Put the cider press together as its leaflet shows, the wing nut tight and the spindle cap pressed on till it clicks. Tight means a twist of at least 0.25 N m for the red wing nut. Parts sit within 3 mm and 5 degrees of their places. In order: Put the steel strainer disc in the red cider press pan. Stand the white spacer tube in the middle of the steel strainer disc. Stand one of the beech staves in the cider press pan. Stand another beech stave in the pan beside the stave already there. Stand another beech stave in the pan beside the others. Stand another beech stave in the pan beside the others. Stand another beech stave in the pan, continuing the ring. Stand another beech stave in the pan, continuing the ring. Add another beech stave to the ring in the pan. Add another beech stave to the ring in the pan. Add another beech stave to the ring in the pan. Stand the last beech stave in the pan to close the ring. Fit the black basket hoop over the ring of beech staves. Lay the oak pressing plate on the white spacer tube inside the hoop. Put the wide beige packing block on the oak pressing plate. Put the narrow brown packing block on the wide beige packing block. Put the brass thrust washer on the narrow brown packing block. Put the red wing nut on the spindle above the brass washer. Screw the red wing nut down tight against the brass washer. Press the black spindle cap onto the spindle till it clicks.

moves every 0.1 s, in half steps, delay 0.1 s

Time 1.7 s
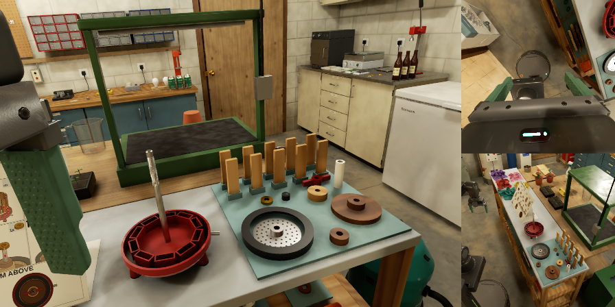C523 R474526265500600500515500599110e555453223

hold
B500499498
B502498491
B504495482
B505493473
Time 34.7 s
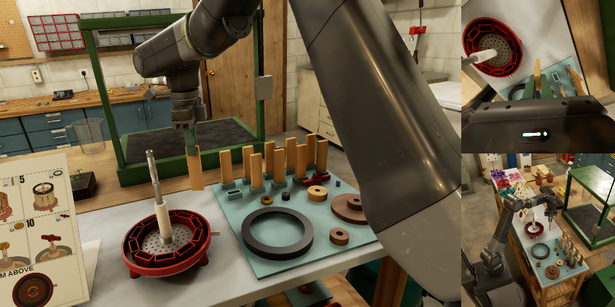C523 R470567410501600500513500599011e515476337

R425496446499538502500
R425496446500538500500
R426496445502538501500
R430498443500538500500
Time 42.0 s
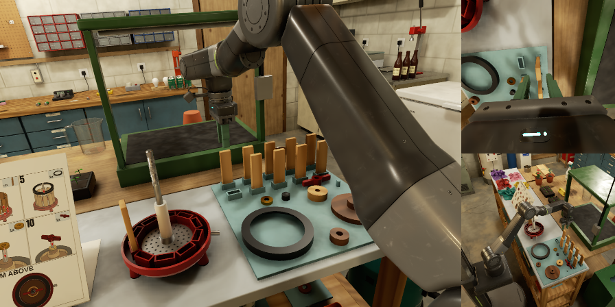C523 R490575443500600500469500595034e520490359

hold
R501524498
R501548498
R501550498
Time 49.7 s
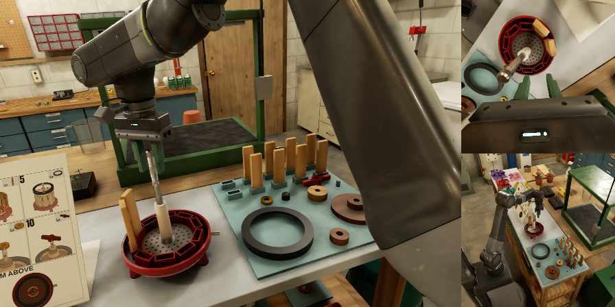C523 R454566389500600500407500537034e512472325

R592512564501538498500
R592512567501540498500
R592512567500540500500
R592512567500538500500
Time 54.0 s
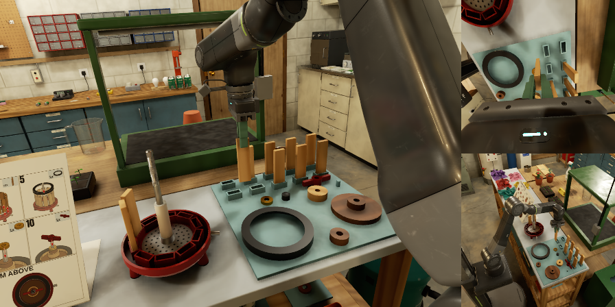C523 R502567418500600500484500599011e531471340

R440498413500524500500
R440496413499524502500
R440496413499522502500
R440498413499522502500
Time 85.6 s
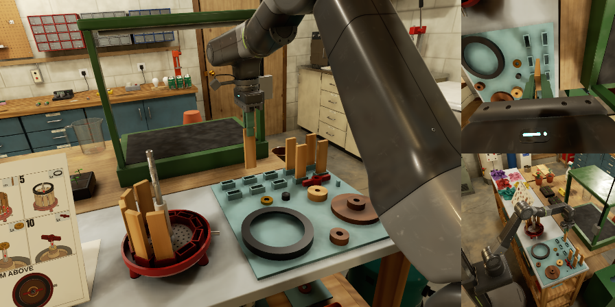C523 R507567438500600500473500596011e531481354

R421496428500504500500
R421496428500504500500
R420496430500506500500
R420498430499506502500
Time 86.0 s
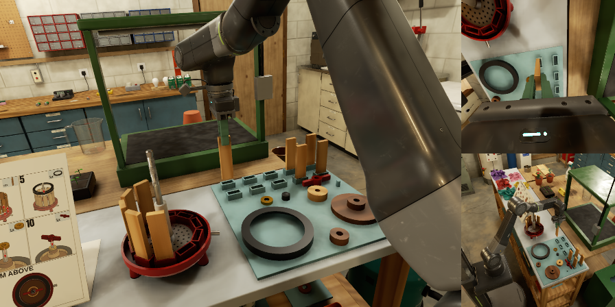C523 R489567423500600501477499597011e524476344

R420498430499504502500
R421496428500504500500
R421496428500504500500
R423500430499504502500
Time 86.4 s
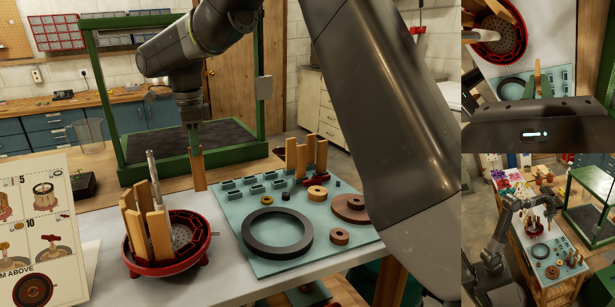C523 R471566408500600501481499598011e518474336

R430508437499504502500
R439514444
R455514456
R471512468
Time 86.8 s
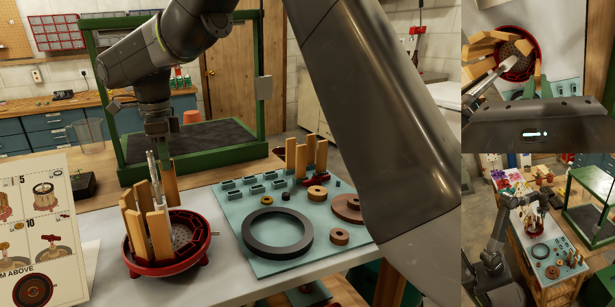C523 R456569395500600500483500599011e512474330

R488506483
hold
hold
hold
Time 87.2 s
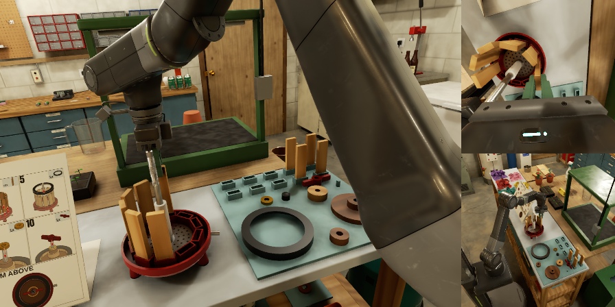C523 R454570392500600500483500599011e509474328

hold
R506498499
hold
hold
hold
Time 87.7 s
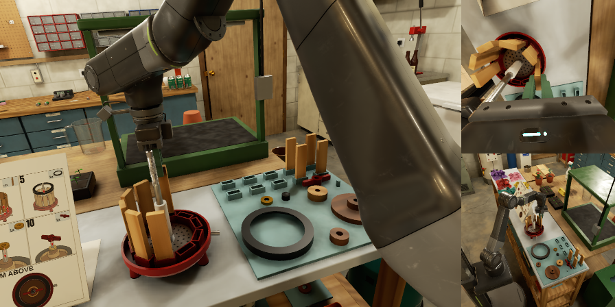C523 R454570393500600500483500599011e510474328

R503498500
R503502500
R504506498
R504510498
R504510498
R503510500
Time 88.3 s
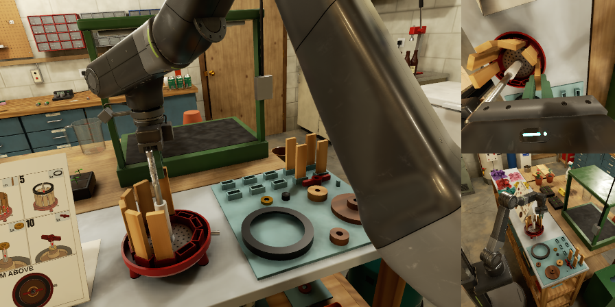C523 R454572393500600500483500599011e509475328

R503510500
R503510500
R504510498
R504508498
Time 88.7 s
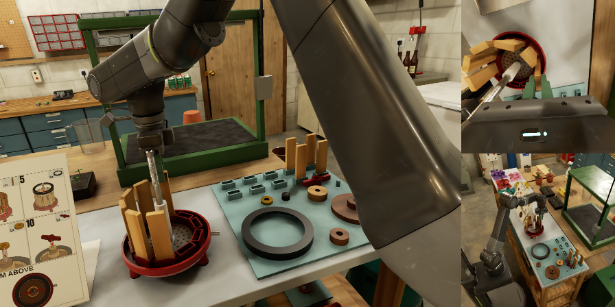C523 R454574393500600500483500599011e509475329

R504508498
R503510500
R503510500
hold
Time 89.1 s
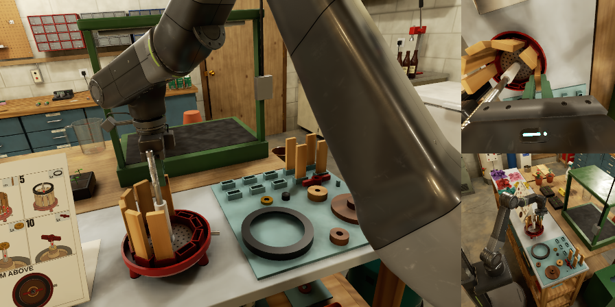C523 R454577393499600500483500599011e508476330

R503498500
hold
R504498498
hold
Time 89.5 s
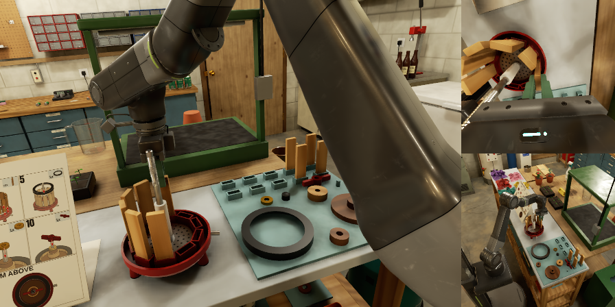C523 R454577393500600500483500599011e508476330

hold
hold
R503498500500500500515
hold
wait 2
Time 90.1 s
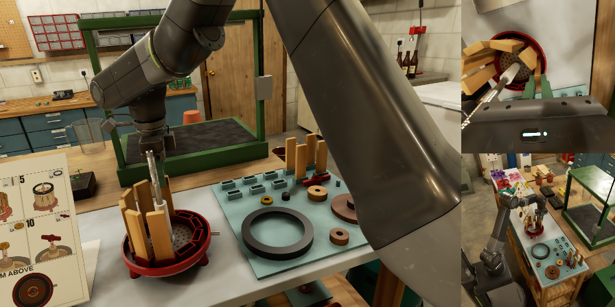C523 R454577393499600500483500599011e508476330

R502498497
R502498497
R503494500
R504470501
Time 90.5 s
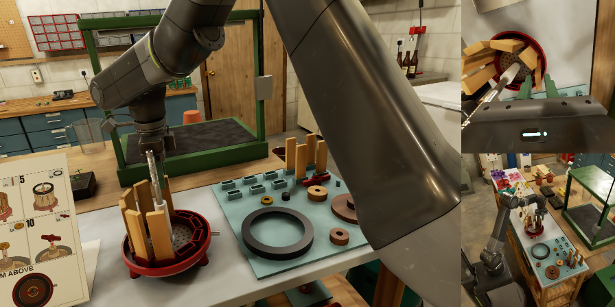C523 R454577393500600500483500599026e508476330

R510448503500500500508
R530450513
R555468526500498500500
R577486540
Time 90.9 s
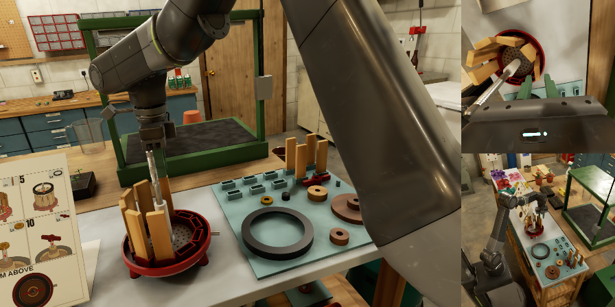C523 R457569394500600500483500599026e511473328

R591500548500496500500
R599506552
R602508551501496498500
R600506553501496498500
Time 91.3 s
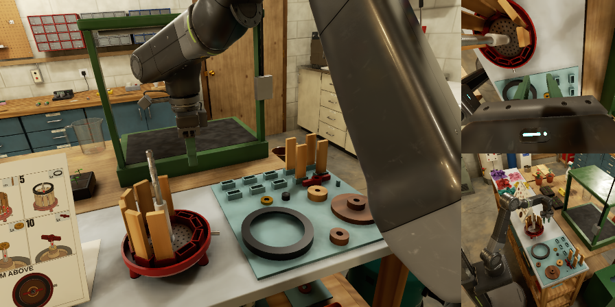C523 R475568404499600500480500598034e520471332

R600506553500496500500
R600508553500496500500
R599508552501496498500
R599506552501496498500
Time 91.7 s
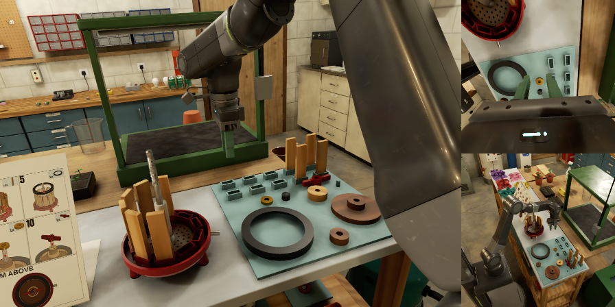C523 R497570416499600500477500597034e528471339

R599506552500496500500
R600506553500496500500
R600506553501496498500
R599508552501496498500
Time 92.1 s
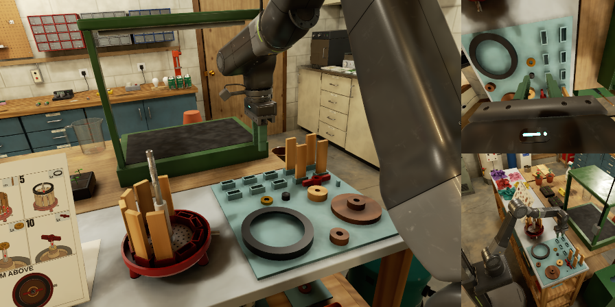C523 R518572428499600500474500597034e536473346

R596508552501496498500
R590506547500496500500
R579504542500496500500
R562504531
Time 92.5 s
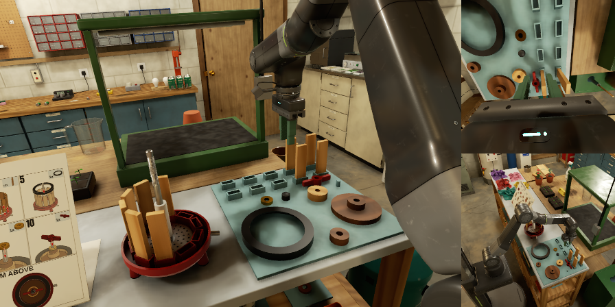C523 R539574439500600499471500596034e544478355

R545502524501498498500
R524500511
hold
hold
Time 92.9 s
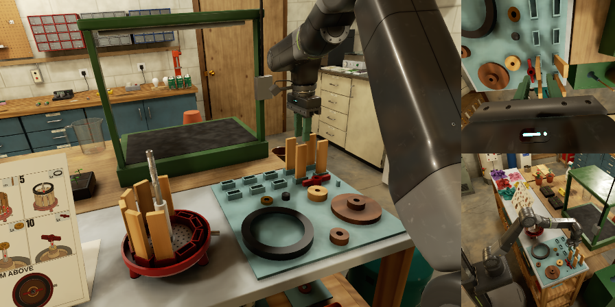C523 R549575445500600499469501595034e548481359

hold
hold
hold
R498500496
hold
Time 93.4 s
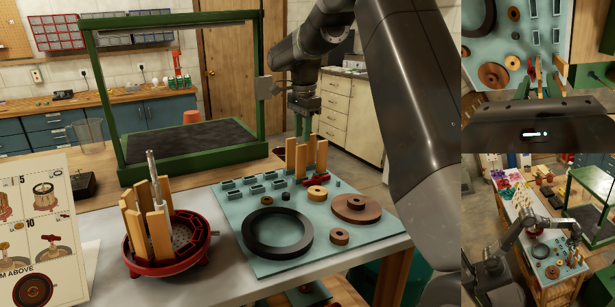C523 R549575445500600500470500595034e548481359

hold
R498498499
hold
R500498497
R500512497
R500536497
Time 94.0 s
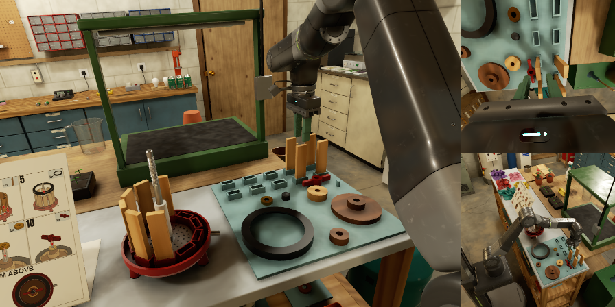C523 R549575445500600500470500595034e548481359

R500548500
R500544500
R500528497
R501510496
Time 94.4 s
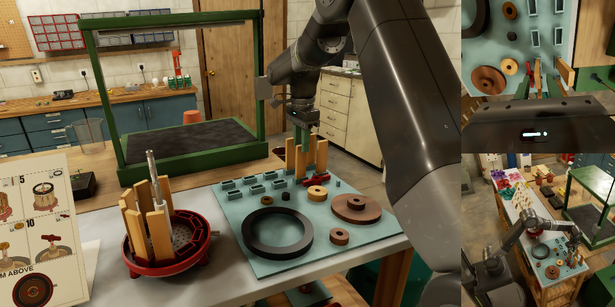C523 R549584445500600499470501595034e547483362

hold
hold
R498498499502500501466
hold
R501498498500500500500
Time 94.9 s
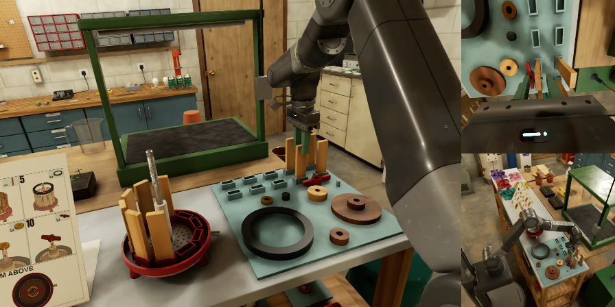C523 R549585445500600500470500595034e547484362

hold
hold
hold
hold
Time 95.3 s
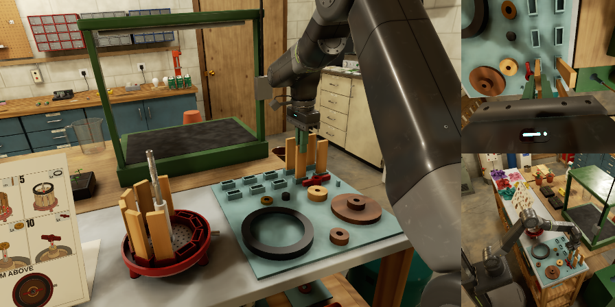C523 R549585445500600500470500595011e547484362

hold
R500484497
R500454497
R496430492
R488420483500498500500
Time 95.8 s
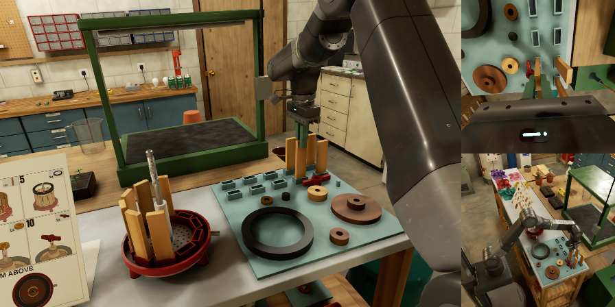C523 R549579445500600500470500595011e547482361

R469434464500494500500
R448460443500490500500
R431482426500486500500
R426492419500484500500
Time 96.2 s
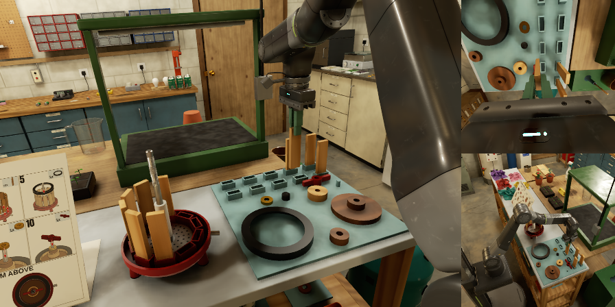C523 R540567436500600500464500593011e546475351

R425496416500486500500
R424498415498486499500
R424498415497484500500
R425498416499484502500
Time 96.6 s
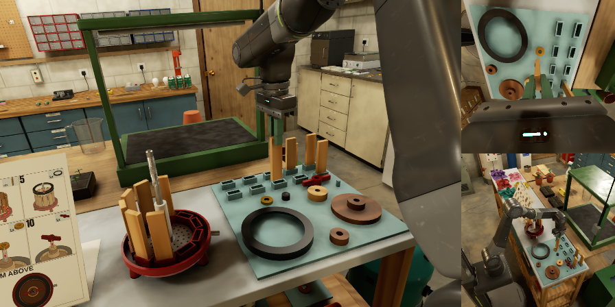C523 R524567418501600500454500589011e541467338

R425496416499486502500
R424496415500486500500
R424498415500486500500
R425498416499484502500
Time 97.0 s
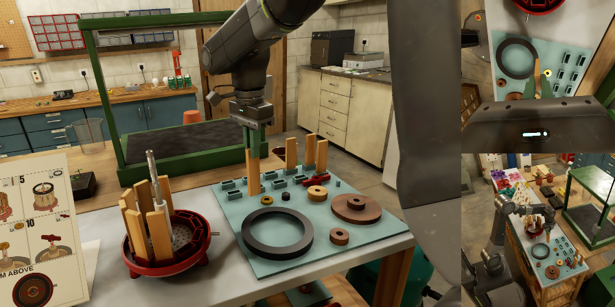C523 R507567400501600500444500583011e537463326

R427496418499484502500
R425498416499486502500
R425498416499486502500
R425498416500486500500
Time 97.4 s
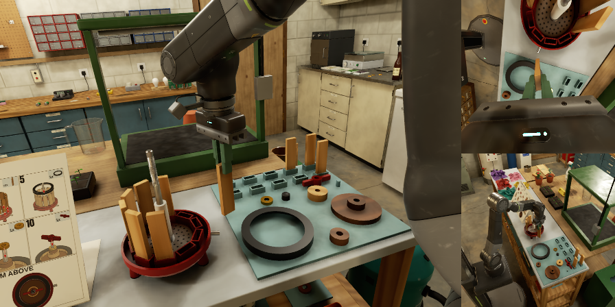C523 R490566382500600500435500576011e534460316

R427502420500488500500
R430510430499490502500
R441516446499494502500
R458516463
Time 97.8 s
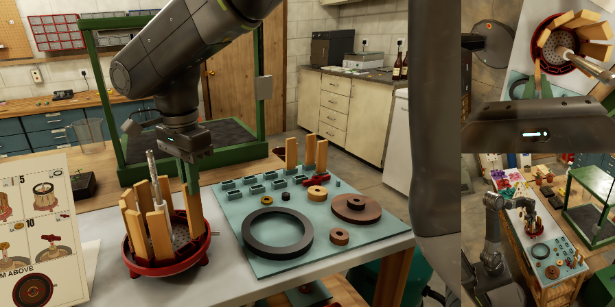C523 R474568366501600500429500570011e529460310

R476510479
R492504491
hold
hold
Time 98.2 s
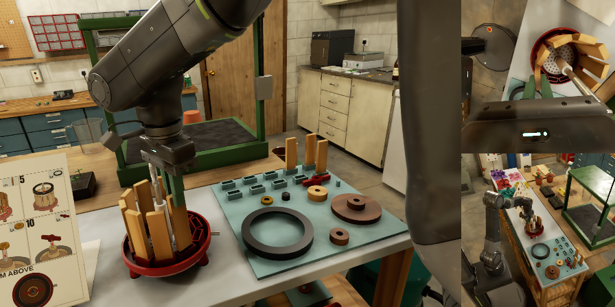C523 R469570362500600500429500570011e526461309

hold
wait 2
R503498502
hold
R504498501
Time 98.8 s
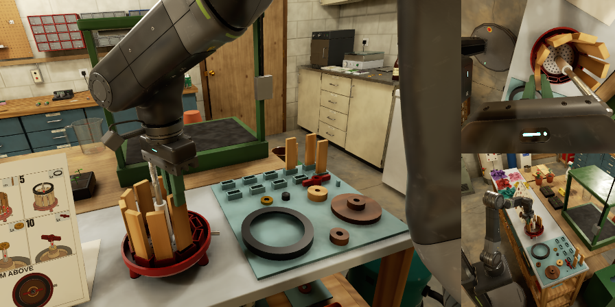C523 R470570362500600500429500570011e526461309

hold
hold
hold
R501502498
R501506498
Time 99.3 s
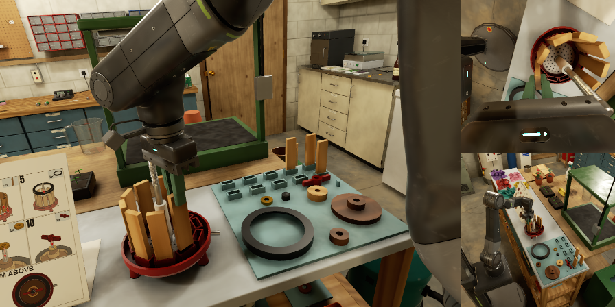C523 R470570362500600500429500570011e526461309

R501508498
R503510500
R503510500
R504510498
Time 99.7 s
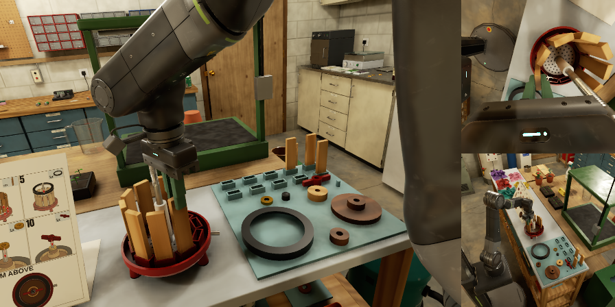C523 R470572362500600500429500570011e525461310

R504510498
R503510500
R501510498
R501510498
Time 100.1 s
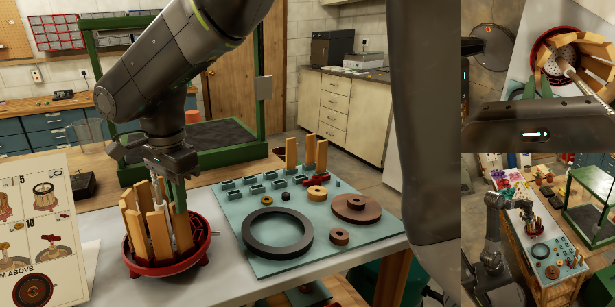C523 R470575362500600500429500570011e524462310

R503510500
R503510500
R503508500
R503498500
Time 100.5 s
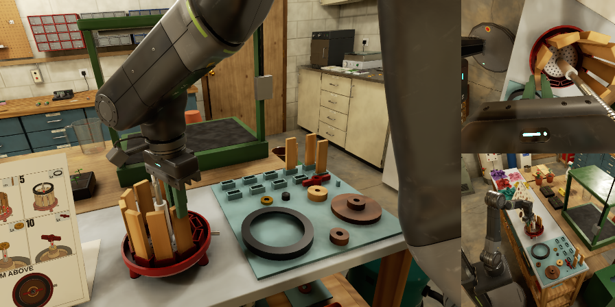C523 R470577362500600500429500570011e523462311

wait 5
R501498498500500500515
hold
hold
hold
hold
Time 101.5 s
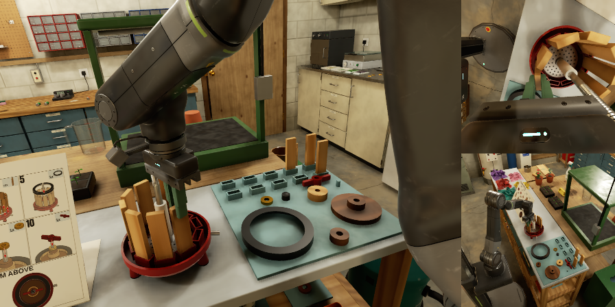C523 R470577362500600500429500570011e523462311

hold
hold
R504480501
R506456502
R516450515
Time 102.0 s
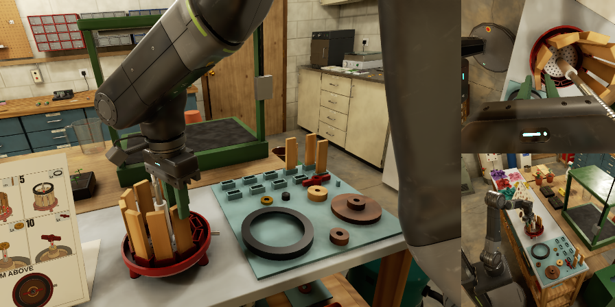C523 R470576362500600500429500570026e524462311

R529460532500504500508
R542478554500508500500
R556496572500510500500
R563504580500512500500
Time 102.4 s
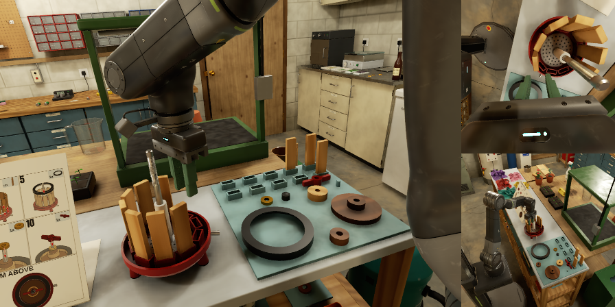C523 R475567369500600500431500572034e529460311

R565506584500512500500
R566506582500512500500
R566506582501512498500
R566506582503512500500
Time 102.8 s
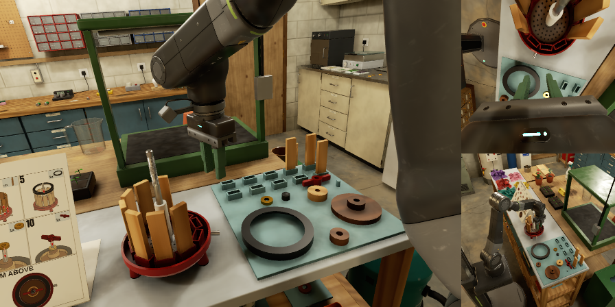C523 R489569387500600499438500578034e530462320

R565506584503512500500
R565506584500512500500
R565506584500512500500
R566506582501512498500
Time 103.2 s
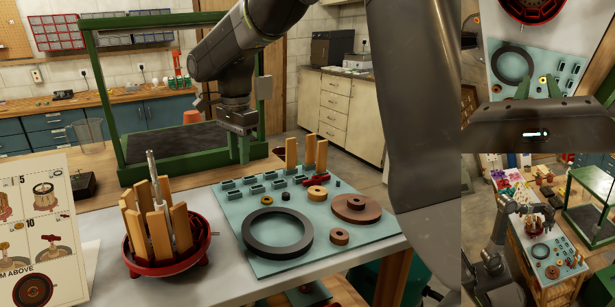C523 R503570406500600499445500584034e533466331

R564504581501512498500
R564504581503512500500
R564506581502512501500
R564506581500512500500
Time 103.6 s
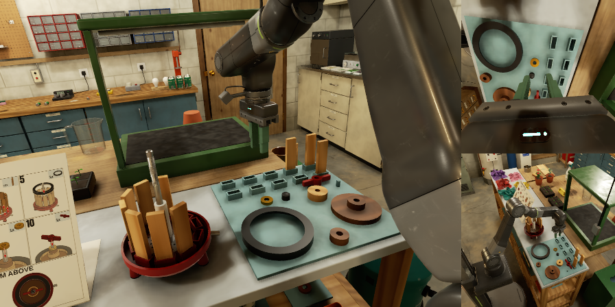C523 R517572424500600500453500588034e536471343

R565506584501512498500
R563506582501512498500
R563506580500512500500
R558504573502510501500
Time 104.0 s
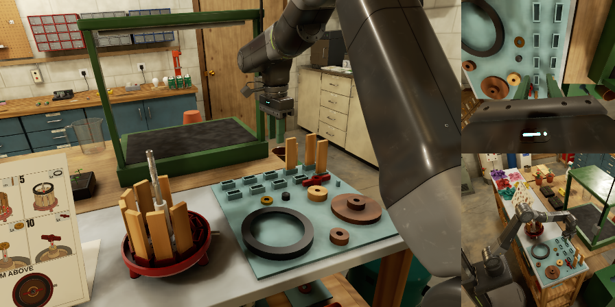C523 R530573442500600500461500592034e540480357

R550504563503510500500
R542502551501508498500
R532502541500506500500
R521502526
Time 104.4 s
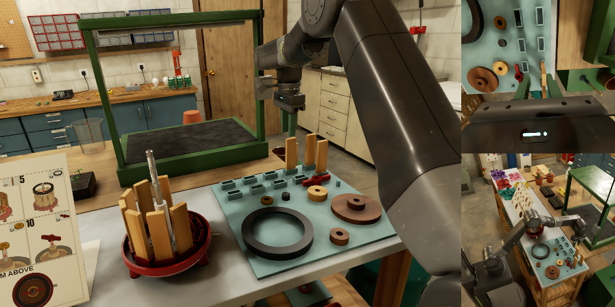C523 R542574457500600500468500595034e544490368

hold
hold
hold
hold
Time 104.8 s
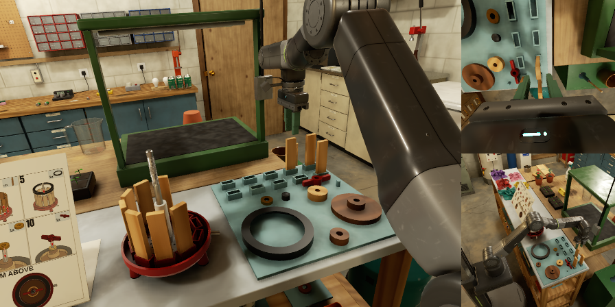C523 R544575460500600500469500595034e545493371

hold
R497498498
R495498496
hold
hold
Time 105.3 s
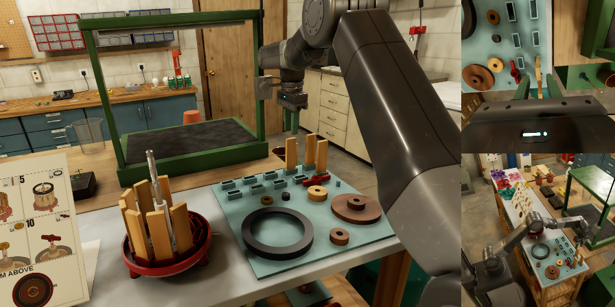C523 R544575460500600500469500595034e545493370

R501522498
R501546498
R501550498
R500538497
